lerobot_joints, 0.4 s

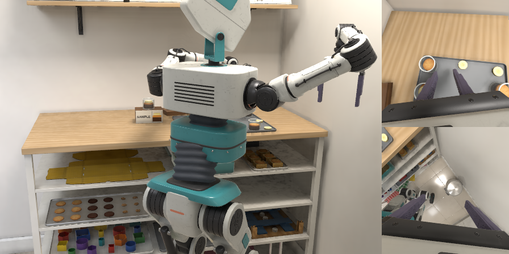R joints 2 119 19 108 124 -98 25, 340 -399 234, 0 0 -100, 0 -100 0, 128. L joints 104 26 -110 64 -76 58 7, 681 148 78, 37 -21 -91, -49 -87 0, 50. Torso joints 316. Base. Camera -1274 -777 560, 81 53 -27, 55 -84 1
{"right_j1.pos": 1.5, "right_j2.pos": 119.4, "right_j3.pos": 18.7, "right_j4.pos": 107.7, "right_j5.pos": 124.5, "right_j6.pos": -98.2, "right_j7.pos": 24.8, "right_grip.pos": 100, "left_j1.pos": 103.7, "left_j2.pos": 25.8, "left_j3.pos": -110.1, "left_j4.pos": 64.3, "left_j5.pos": -75.6, "left_j6.pos": 58.1, "left_j7.pos": 7.2, "left_grip.pos": 39, "t1.pos": 316.3, "forward.pos": 0.0, "left.pos": 0.0, "turn_left.pos": 0.0}

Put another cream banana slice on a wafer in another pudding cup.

{"right_j1.pos": 1.6, "right_j2.pos": 119.5, "right_j3.pos": 18.9, "right_j4.pos": 107.6, "right_j5.pos": 124.6, "right_j6.pos": -98.3, "right_j7.pos": 24.8, "right_grip.pos": 100, "left_j1.pos": 102.2, "left_j2.pos": 20.4, "left_j3.pos": -112.3, "left_j4.pos": 67.3, "left_j5.pos": -78.0, "left_j6.pos": 49.5, "left_j7.pos": 12.1, "left_grip.pos": 39, "t1.pos": 314.9, "forward.pos": -0.1, "left.pos": 0.0, "turn_left.pos": 0.0}
